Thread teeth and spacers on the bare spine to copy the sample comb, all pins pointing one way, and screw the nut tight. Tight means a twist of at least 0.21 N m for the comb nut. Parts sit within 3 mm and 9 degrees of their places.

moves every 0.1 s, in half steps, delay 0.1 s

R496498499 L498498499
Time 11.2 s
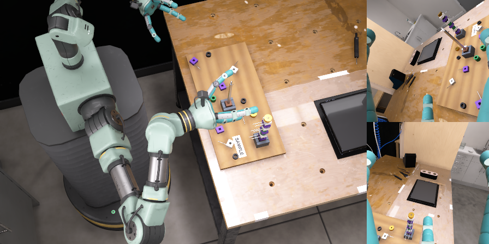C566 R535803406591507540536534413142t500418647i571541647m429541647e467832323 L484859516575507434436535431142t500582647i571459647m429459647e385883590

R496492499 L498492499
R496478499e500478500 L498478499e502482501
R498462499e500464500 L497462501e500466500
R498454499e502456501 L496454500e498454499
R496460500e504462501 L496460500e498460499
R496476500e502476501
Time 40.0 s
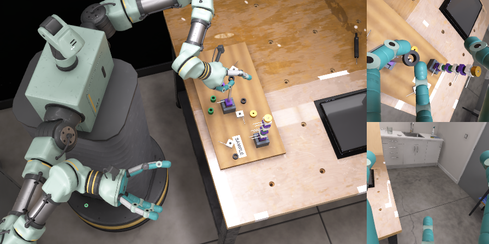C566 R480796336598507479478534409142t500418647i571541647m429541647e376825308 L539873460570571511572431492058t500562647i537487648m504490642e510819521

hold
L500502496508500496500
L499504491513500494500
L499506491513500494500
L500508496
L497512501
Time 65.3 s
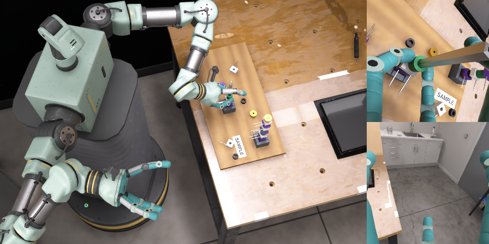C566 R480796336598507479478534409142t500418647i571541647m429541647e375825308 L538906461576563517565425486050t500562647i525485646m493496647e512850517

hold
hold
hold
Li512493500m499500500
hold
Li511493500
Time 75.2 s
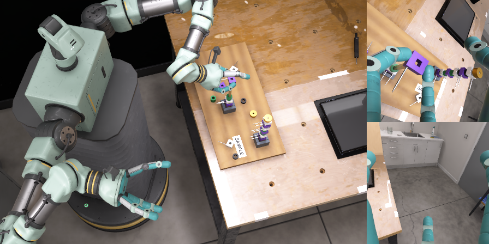C566 R480796336598507479478535409142t500418647i571541647m429541647e376825308 L538873461576563517565425486054t500562647i529483646m491495647e511825518

L497524503
L497526503
L497526501
L497530501
L499540504
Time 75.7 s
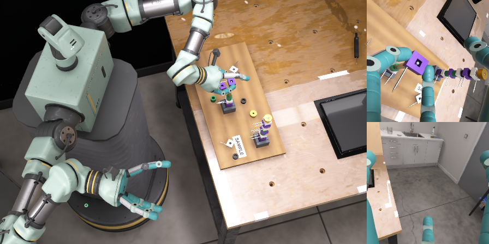C566 R480796336598507479478534409142t500418647i571541647m429541647e375825308 L538877461576563516565425488054t500562647i529483646m491495647e512828518

L499556504e504560501
L497578503e502584501
L497594503e499596502
L497590503
L497574503
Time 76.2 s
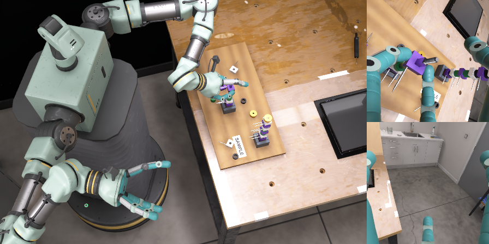C566 R480796336598507479478535409142t500418647i571541647m429541647e375825308 L538890461576563516565425488054t500562647i529483646m491495647e512840518

L497550501
L497534501
L497522503
L497516503
L497510503
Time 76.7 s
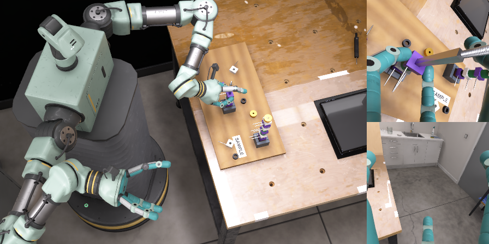C566 R480796336598507479478534409142t500418647i571541647m429541647e376825308 L538901461576563516565425488055t500562647i529483646m491495647e512850518

hold
hold
hold
Li509495500m503502500
Li513493500m505503500
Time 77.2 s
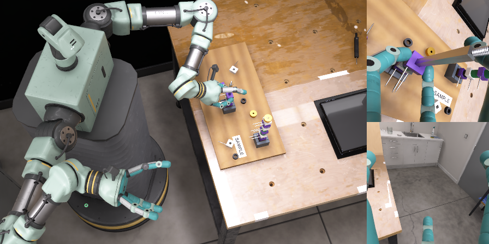C566 R480796336598507479478534409142t500418647i571541647m429541647e376825308 L538902461576563516565425488054t500562647i529483646m491495647e511851518

Li513492500m507504499
Li509494499m507503498
Li500499500
Li496502500m504500497
Lm501498498
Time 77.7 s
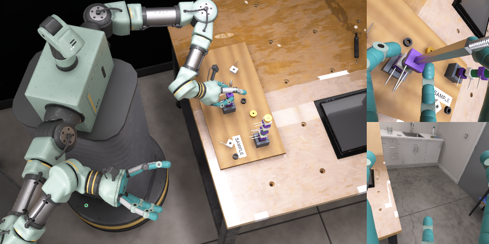C566 R480796336598507479478535409142t500418647i571541647m429541647e376825308 L538902461576563516565425488062t500562647i542475646m495498647e511851518

Li497502500m497495499
Lm496494499
Li499501500m496494499
Lm498497500
Lm501500502
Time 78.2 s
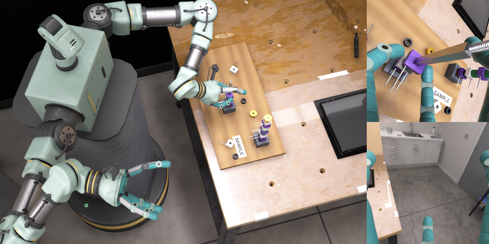C566 R480796336598507479478534409142t500418647i571541647m429541647e376825308 L538902461576563516565425488062t500562647i537477646m491493646e511851518

Lm504504501
Lm503504501
hold
L499496502m503504499
L498490499m504505498
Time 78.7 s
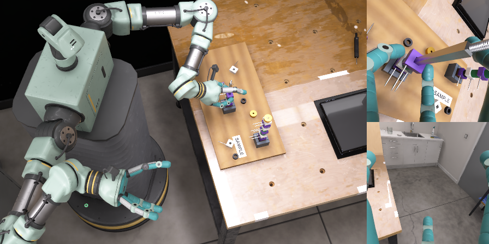C566 R480796336598507479478535409142t500418647i571541647m429541647e376825308 L538902461576563516565425488060t500562647i537478646m492495647e511851518

L495484496499502502500m505505497
L485480494502512507500m504503497
L471480493503524514500m501499498
L455480494505538521500m498497501
L443482493505552526500m497496502
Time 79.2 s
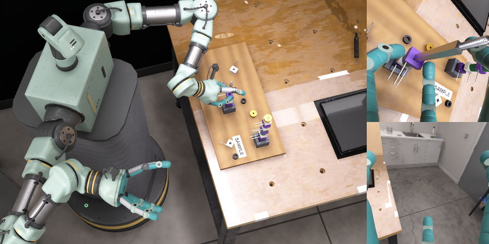C566 R480796336598507479478535409142t500418647i571541647m429541647e376825308 L536900460574566511567428482056t500562647i537478646m497499644e511849519

L438488496505560527500
L438498500502566524500
L447512506499568519500m499499501
L456528514497570514500
L468542522493570506500
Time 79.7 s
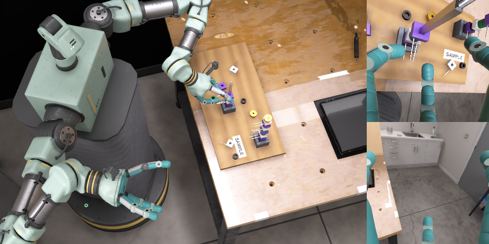C566 R480796336598507479478534409142t500418647i571541647m429541647e376825308 L524900458561578485565440454059t500562647i537478646m494496646e507851532

L476554529492572499500
L483562539488572491500
L487566546485570484500
L491568552483566477500
L495568554482562474500
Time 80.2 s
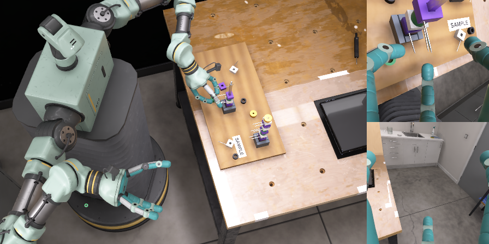C566 R480796336598507479478534409142t500418647i571541647m429541647e376825308 L520911463549575455537435433059t500562647i537478646m493496647e491860557

L496560550482552474500
L498550544485540477500
L499532532489526483500
L497516518495514492500
L497506507
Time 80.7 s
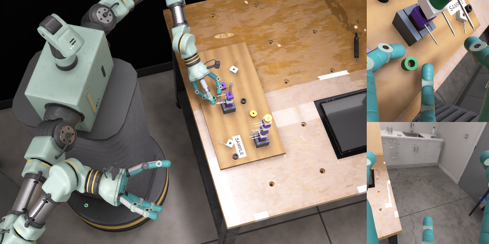C566 R480796336598507479478534409142t500418647i571541647m429541647e376825308 L520921471542562434506426433059t500562647i537478646m493496647e475861572

hold
hold
hold
L498508499
L498518499
L498524499
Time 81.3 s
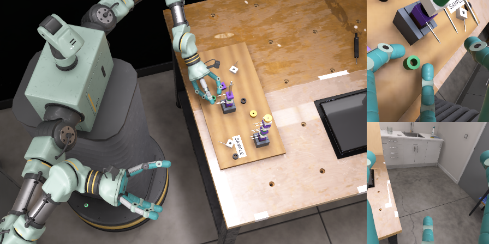C566 R480796336598507479478534409142t500418647i571541647m429541647e376825308 L520922471542562433504425434059t500562647i537478646m493496647e474861573

L498524499
L497520501
L497514501
hold
hold
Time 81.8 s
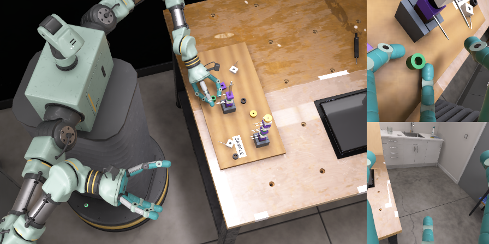C566 R480796336598507479478534409142t500418647i571541647m429541647e376825308 L520927471542562433505425434059t500562647i537478646m493496647e474864572

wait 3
L498498499
hold
hold
Li489507501
hold
Li489507500
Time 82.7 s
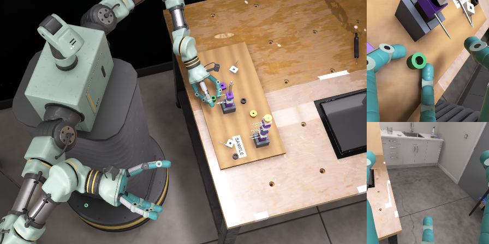C566 R480796336598507479478534409142t500418647i571541647m429541647e376825308 L520927471542562433505425434056t500562647i533480647m493496647e474864572

hold
hold
Li497502500
Li496503499m500500499
Li495503499
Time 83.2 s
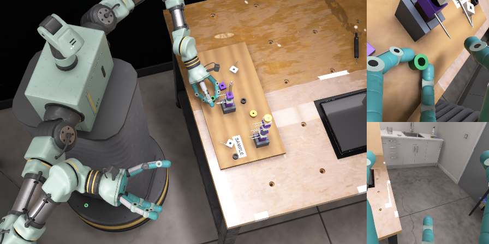C566 R480796336598507479478534409142t500418647i571541647m429541647e376825308 L519927471542562433505425434050t500562647i526485647m493496647e474864572

Li495503498m501500499
Lm503500499
Li496501498m504500499
hold
hold
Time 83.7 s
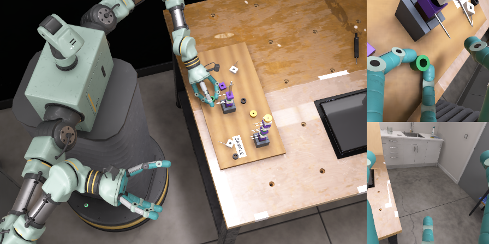C566 R480796336598507479478534409142t500418647i571541647m429541647e376825308 L519927471542562433505425434049t500562647i523487646m492496647e474864572

L498492499
L498482499500498500500
L497464497504494501500
L496444492509486505500
L497418486515474510500
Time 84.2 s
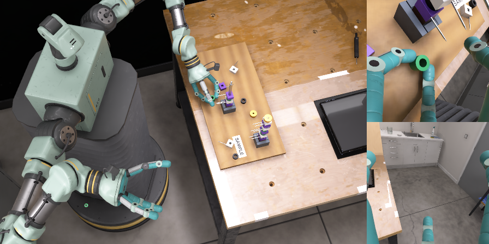C566 R480796336598507479478534409142t500418647i571541647m429541647e376825308 L520924470543563435506426433049t500562647i523487646m492497647e475863572

L503398482520462516500
L513384477519450518500
L526378478518442520500
L532376478513434516500
L536376479510428512500
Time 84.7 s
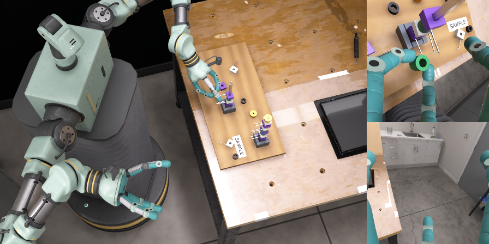C566 R480796336598507479478534409142t500418647i571541647m429541647e376825308 L522905467551574456534436431049t500562647i523486646m492497647e485857565

L531378480505424504500
L527380480501422498500
L524386481497422490500
L523396483494422483500
L532414484491426478500
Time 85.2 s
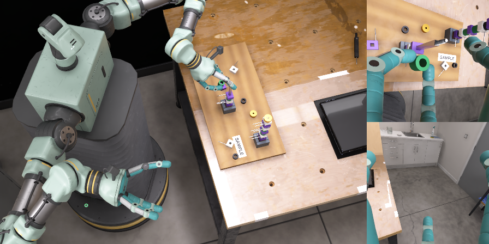C566 R480796336598507479478534409142t500418647i571541647m429541647e376825308 L529883464564576486564438456049t500562647i523486646m492497647e504841543

L538434484490430475500
L541458488490442475500
L540478491489454477500
L527490495493470485500
hold
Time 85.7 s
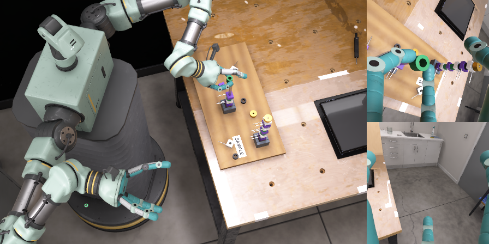C566 R480796336598507479478535409142t500418647i571541647m429541647e376825308 L536873461576565510565426487049t500562647i523486646m492497647e510822523

hold
hold
hold
hold
L499502502502500501500
L499508502504500501500
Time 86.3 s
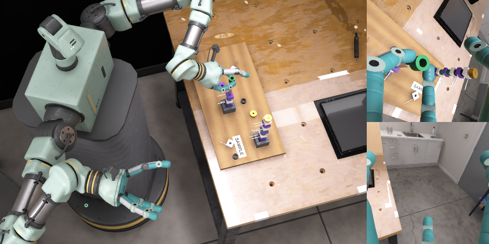C566 R480796336598507479478534409142t500418647i571541647m429541647e376825308 L538872461576563513564424491049t500562647i523486646m492497647e510820520

L497516503
L497522503
L497526503
L497528503
L497526503
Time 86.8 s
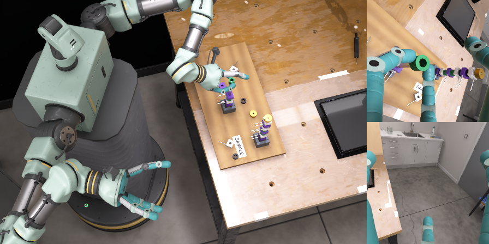C566 R480796336598507479478535409142t500418647i571541647m429541647e376825308 L538876461576563514565425490049t500562647i523486646m492497647e511822519

L497528501
L497540501
L499556502
L499574504e507570498
L499584504e506584496
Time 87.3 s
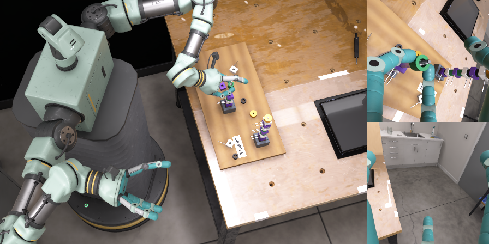C566 R480796336598507479478534409142t500418647i571541647m429541647e376825308 L538884461576563514565425490049t500562647i523486646m492497647e512827518

L497578503
L497564503
L497542503
L497526503
L497514503
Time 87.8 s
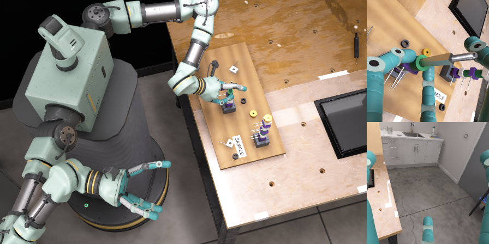C566 R480796336598507479478535409142t500418647i571541647m429541647e375825308 L538898461576563514565425490049t500562647i523486646m492497647e512840517

hold
hold
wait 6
L499498504i512493500m502498500
Lm503497500
Li511493500m503496500
